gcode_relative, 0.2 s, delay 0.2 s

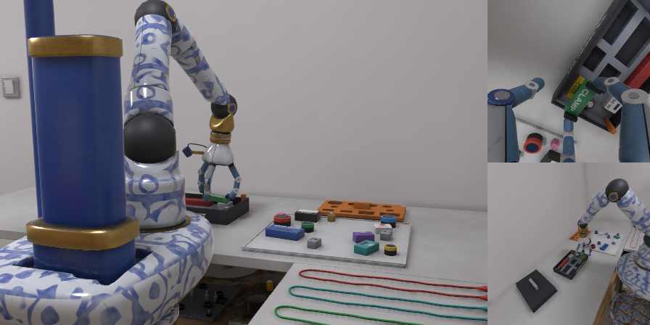R 491 39 90, 0 14 -99, 100 3 0, 87, tips 0 -51 147, 45 25 146, -45 26 147. Base. Camera -862 -522 401, 93 32 -15, 33 -94 -1

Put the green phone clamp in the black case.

G91 G1 X-1.5 Y44.5 Z-4.9 A1.0 B0.2 C-0.9 S72.2
